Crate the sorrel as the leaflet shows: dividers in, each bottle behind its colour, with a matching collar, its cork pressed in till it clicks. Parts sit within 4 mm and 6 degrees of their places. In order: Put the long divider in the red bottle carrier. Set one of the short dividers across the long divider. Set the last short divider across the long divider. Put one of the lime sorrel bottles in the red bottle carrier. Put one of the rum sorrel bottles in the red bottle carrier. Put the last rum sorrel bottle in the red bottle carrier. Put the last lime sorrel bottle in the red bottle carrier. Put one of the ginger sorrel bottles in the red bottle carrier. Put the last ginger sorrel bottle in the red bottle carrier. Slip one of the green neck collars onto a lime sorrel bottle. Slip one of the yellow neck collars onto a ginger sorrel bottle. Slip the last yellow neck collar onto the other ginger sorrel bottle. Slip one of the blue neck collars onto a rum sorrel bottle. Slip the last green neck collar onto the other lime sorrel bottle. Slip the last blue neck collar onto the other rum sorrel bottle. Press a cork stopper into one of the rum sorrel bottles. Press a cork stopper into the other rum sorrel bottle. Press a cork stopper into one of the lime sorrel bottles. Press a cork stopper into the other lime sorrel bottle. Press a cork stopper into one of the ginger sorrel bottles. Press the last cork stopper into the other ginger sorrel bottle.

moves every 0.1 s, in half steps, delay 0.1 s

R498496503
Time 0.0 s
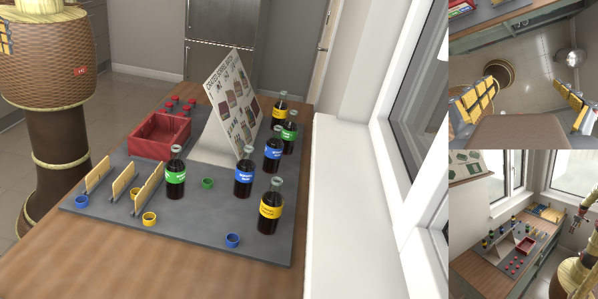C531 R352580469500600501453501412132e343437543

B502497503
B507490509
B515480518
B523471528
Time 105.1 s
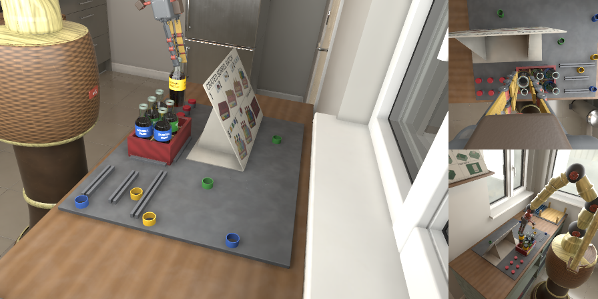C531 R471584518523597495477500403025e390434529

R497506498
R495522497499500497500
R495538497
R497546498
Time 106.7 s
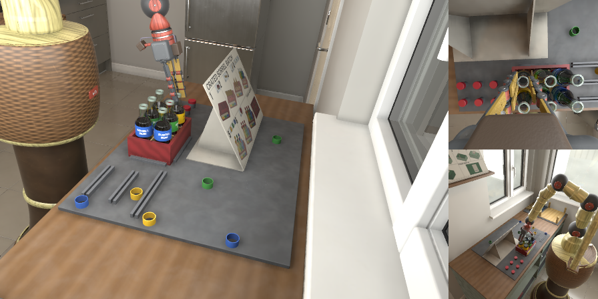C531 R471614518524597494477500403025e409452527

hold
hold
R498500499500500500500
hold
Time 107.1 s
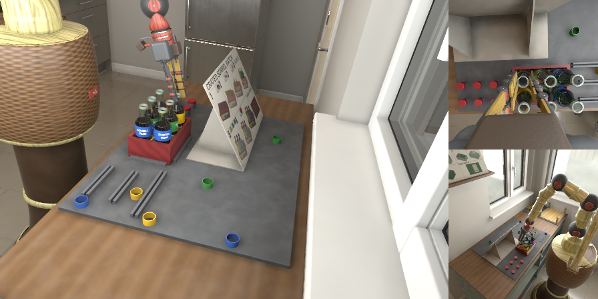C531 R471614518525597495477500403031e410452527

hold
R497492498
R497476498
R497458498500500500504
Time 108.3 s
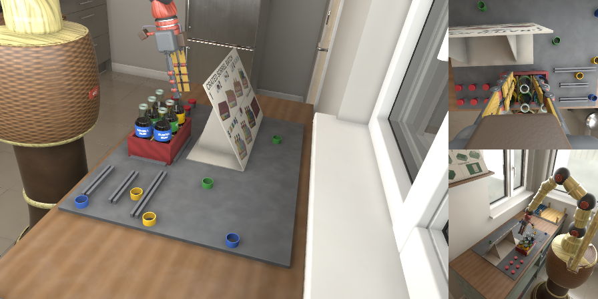C531 R475602499519598497477501403048e409444517

R514526400499500509500e542540441
R520536404499500509500
R530548415499500509500
R541556424499502509500
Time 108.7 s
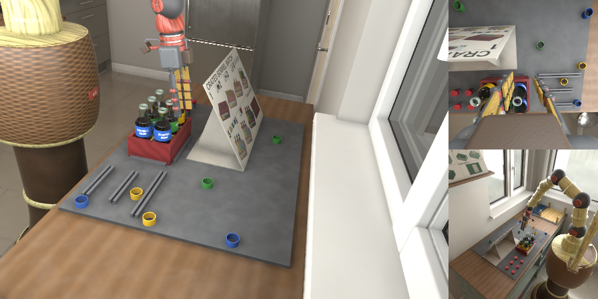C531 R479607477513599498477501403048e417452505

R548564436499500509500
R553568446500500507500
R555570454500500507500
R553572460498500506500
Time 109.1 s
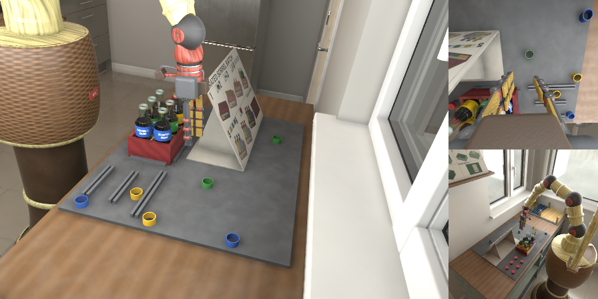C531 R490621462506600500477501403048e430468494

R549574467498500506500
R544574476500500504500
R527562487499500502500
R511542498
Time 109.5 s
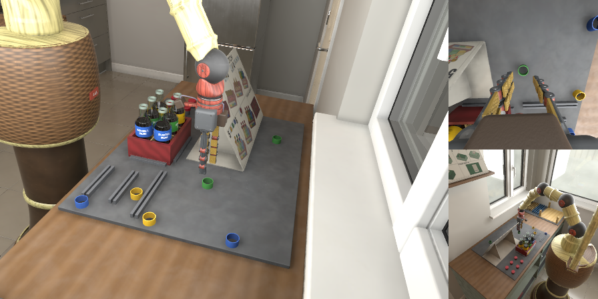C531 R500638454500600501477501403048e441487487

R501518503498500499500
hold
hold
hold
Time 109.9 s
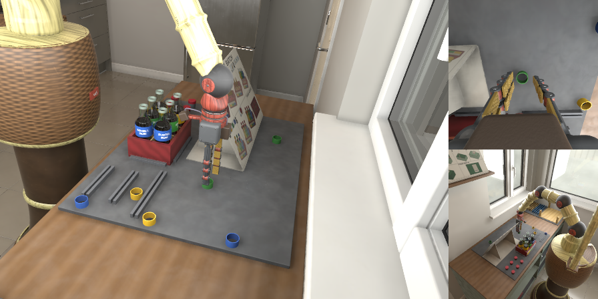C531 R502644454499600501477501403048e444492486

hold
R499498502
R498498503
R498496506
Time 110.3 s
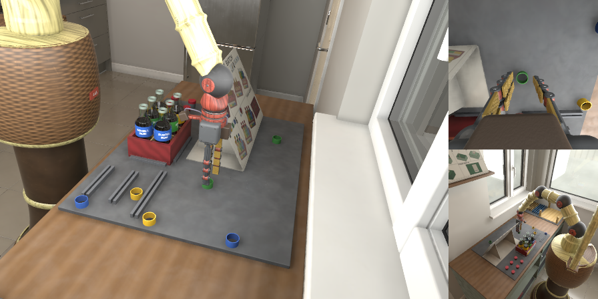C531 R502644454500600501477501403048e444493486

hold
R498496503
hold
hold
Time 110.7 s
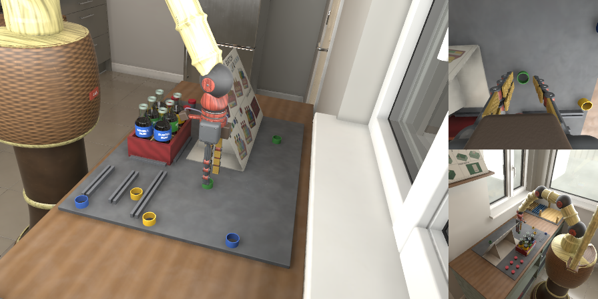C531 R502644454500600501477501403048e444492486

R498504503
R496512507
R496520507
R498522503498500499478
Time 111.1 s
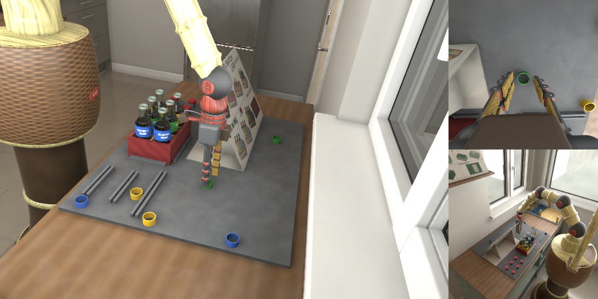C531 R502647455500600501477501403048e444495486

R498518503
R498510503
R499502502
hold
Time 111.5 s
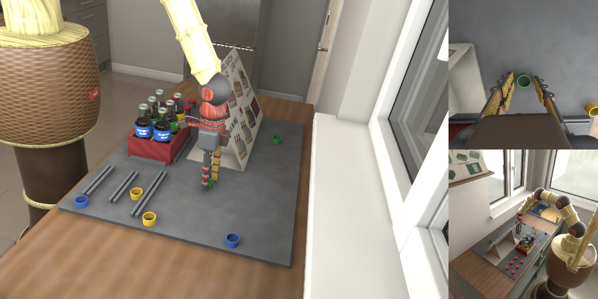C531 R502650455500600500477500403043e445497486

hold
hold
hold
hold
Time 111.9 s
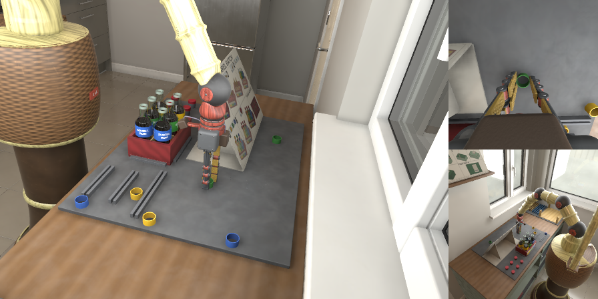C531 R502650455500600500477500403030e445497486

R499496502500500500495
hold
R496488502
R495472504
R486454508501500503500
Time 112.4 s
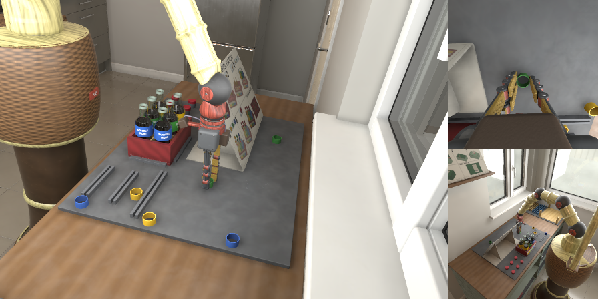C531 R502649455500600500477500403030e445497486

R469438516502500508500
R453428525503500514500
R445420531504500517500
R438418534505500518500
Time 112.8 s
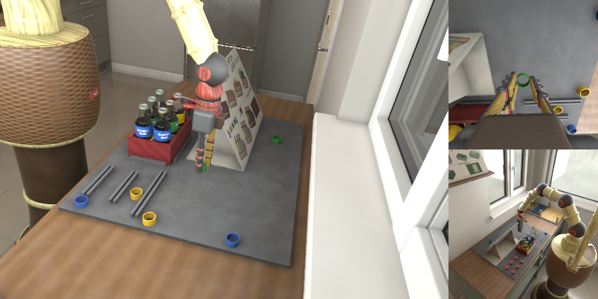C531 R495636458494600502477500403030e441486488

R440416535505500518500
R440416538504500519500
R441416541505500522500
R444420547505500522500
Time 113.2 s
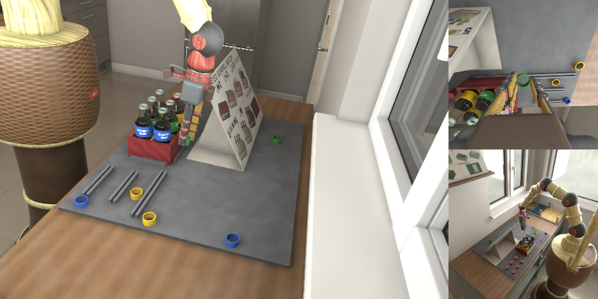C531 R480617467480598505477500403030e433468495

R446424556506500520500
R446436567506500520500
R447450580506502520500
R451466589506500520500
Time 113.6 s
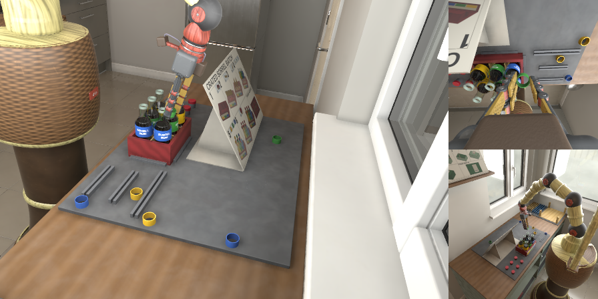C531 R471605478469595507477500403030e429460500

R455480597506500520500
R458492596505500518500
R463502588505500515500
R469510568504502512500
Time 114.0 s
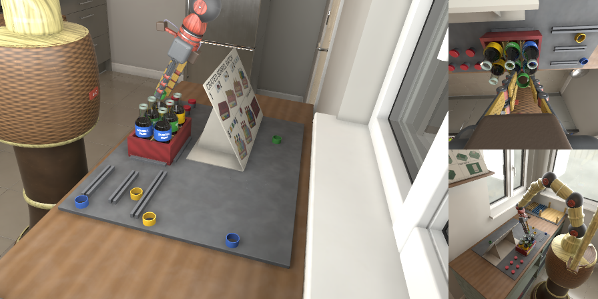C531 R462601497457590510477500403030e429456510

R480518542503502507500
R490518520
R495508504502500501500
hold
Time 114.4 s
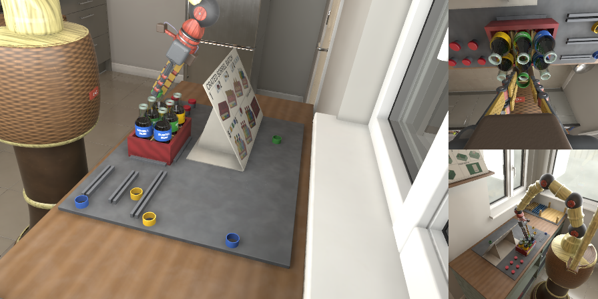C531 R459605505453588511477500403030e431459514

R498496499
hold
hold
hold
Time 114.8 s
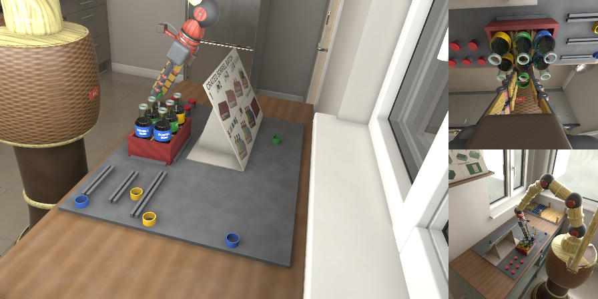C531 R459605505453588511477500403030e431459514

hold
R497498498
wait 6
R496498500
R493502500
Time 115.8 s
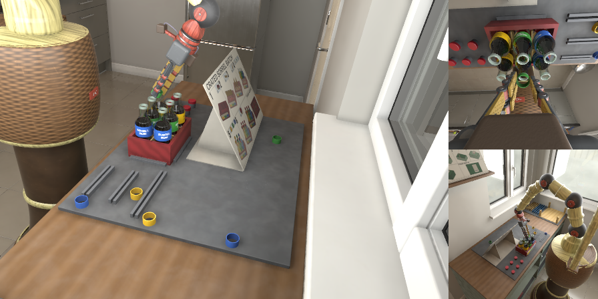C531 R459605505453588511477500403030e431459513

R490504501
R489504502501500503500
R490504501
R493506500
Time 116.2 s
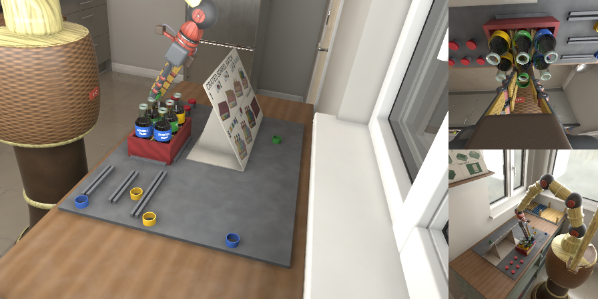C531 R457606506452587512477500403030e432460513

R493504500
R492502502
R492500502
R493502500
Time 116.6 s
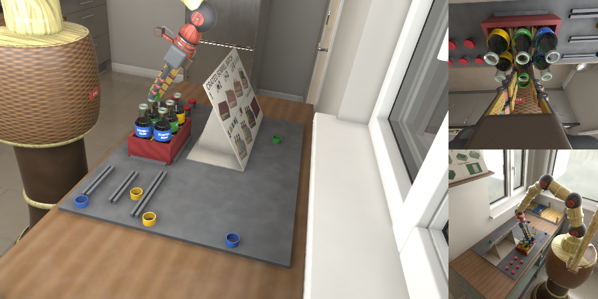C531 R456608506452587512477500403030e432460513

R496502500499500497500
R496502500498500492500
R493498500496500483500
R489496502493500474500
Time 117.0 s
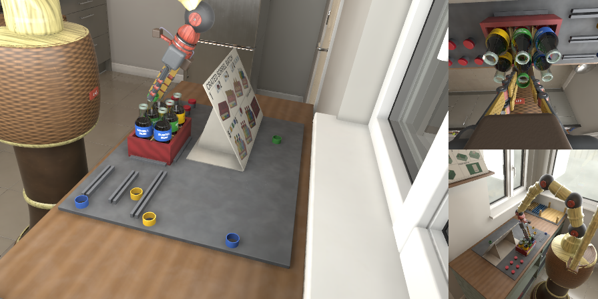C531 R456609506454588511477500403030e431459513

R487496501493500467500
R487496501492500464500
R490498501492500464500
R493502500493500467500
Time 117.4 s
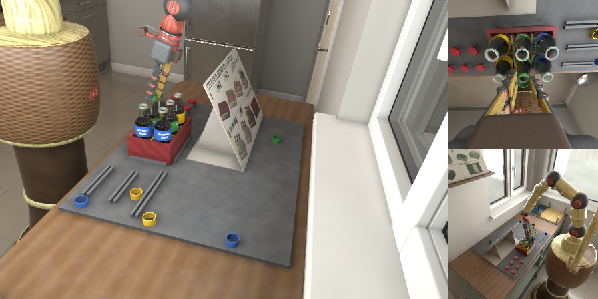C531 R454609506475597506477500403030e420451516

R494504501494500472500
R496506500496500481500
R496506500496500488500
R498508499499500494500
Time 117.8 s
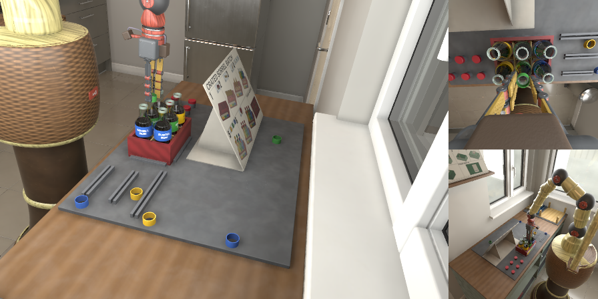C531 R453610507496600501477500403030e411447518

R497510501
R497510501
R497508501
R498508499
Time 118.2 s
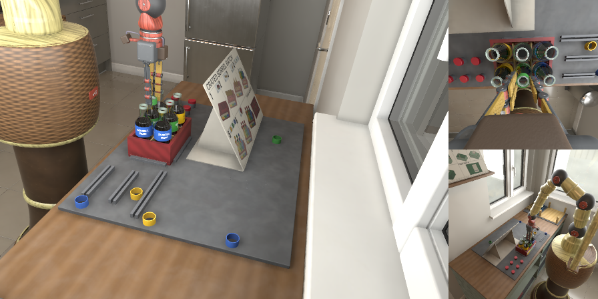C531 R453613507498600500477500403030e412448518

R498508499
R498508499
R498508499
R498508499
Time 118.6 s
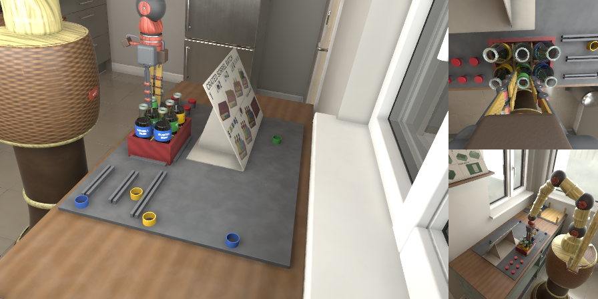C531 R453615507498600500477500403030e414449518

hold
hold
hold
R497498501500500500515
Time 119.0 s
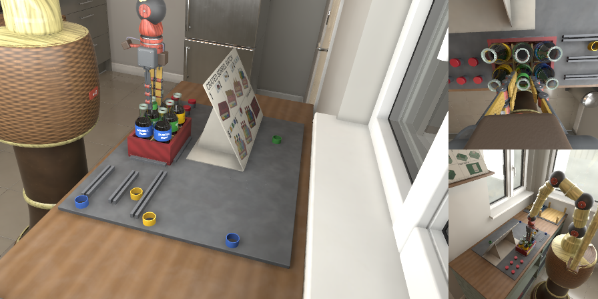C531 R453616507498600500477500403030e415450517

hold
R498498499
hold
hold
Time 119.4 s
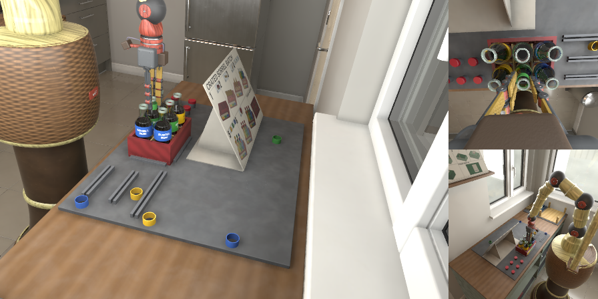C531 R453616507498600500477500403030e415451517

hold
hold
hold
hold
R498484499
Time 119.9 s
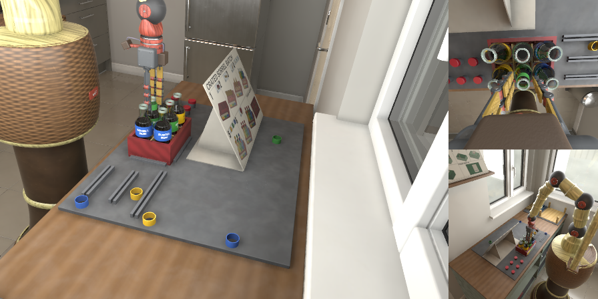C531 R453616507498600500477500403045e415451517

R498462499501500498503
R498448496
R495446492
R498452473499502502500
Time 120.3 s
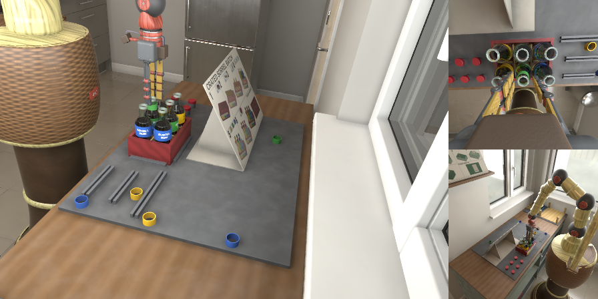C531 R453610506499600501477501403045e410446518

R504460441499504502500
R508474413500504500500
R509486397500504500500
R509502392500506500500
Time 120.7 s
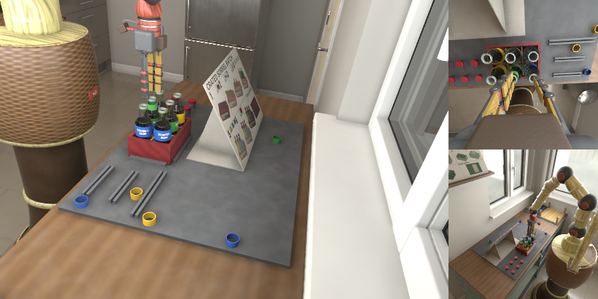C531 R454602493499600501475501403048e405443512

R511518393498506499500
R512534399497506501500
R513544404497506501500
R514552407497506501500
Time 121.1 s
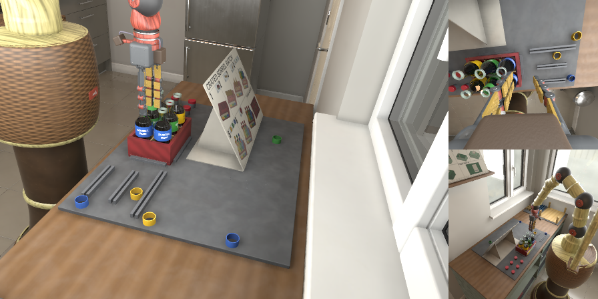C531 R457607471499600502470501405048e411451498

R514556410497508498500
R516556411497508498500
R513556411497506498500
R514554410497506498500
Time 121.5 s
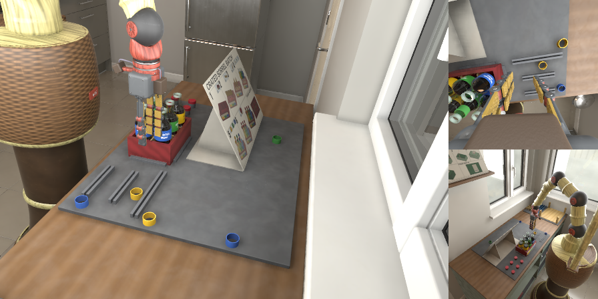C531 R460619451499600502465501406048e417463484

R514554410497506498500
R516552408498506499500
R514550410498506499500
R513550411497506498500
